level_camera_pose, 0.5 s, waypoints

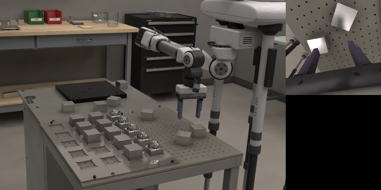R 201 527 1495, -1 100 -2, -95 -2 -30, 66. Base. Camera 619, 1 29 96, 100 -4 0
R550632624499600498405498470066 B500500500

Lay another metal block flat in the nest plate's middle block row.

R560637628500600499404499471067
